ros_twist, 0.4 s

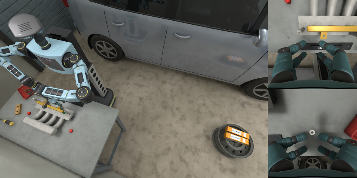R 271 -250 831, 0 0 -100, -1 -100 0, 25, tips 19 -21 109, 19 21 109, -19 21 109, -19 -20 109. L 345 117 1001, 0 0 -100, -2 -100 0, 32, tips 19 24 131, 19 -24 131, -19 -24 131, -19 24 131. Base. Camera 501 870 1950, -42 -21 -88, -33 94 -6

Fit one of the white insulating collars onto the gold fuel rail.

right_twist: {linear: {x: 0.000, y: 0.000, z: -0.035}, angular: {x: 0.00, y: 0.01, z: -0.01}}
right_gripper: {position: 0.025}
right_thumb: {thumb_x: 0.000, thumb_y: 0.000, thumb_z: 0.000}
right_index: {index_x: 0.000, index_y: 0.000, index_z: 0.000}
right_middle: {middle_x: 0.000, middle_y: 0.000, middle_z: 0.000}
right_ring: {ring_x: 0.000, ring_y: 0.000, ring_z: 0.000}
left_twist: {linear: {x: 0.000, y: 0.000, z: 0.000}, angular: {x: 0.00, y: 0.00, z: 0.00}}
left_gripper: {position: 0.032}
left_thumb: {thumb_x: 0.000, thumb_y: 0.000, thumb_z: 0.000}
left_index: {index_x: 0.000, index_y: 0.000, index_z: 0.000}
left_middle: {middle_x: 0.000, middle_y: 0.000, middle_z: 0.000}
left_ring: {ring_x: 0.000, ring_y: 0.000, ring_z: 0.000}
cmd_vel: {linear: {x: 0.000, y: 0.000}, angular: {z: 0.000}}
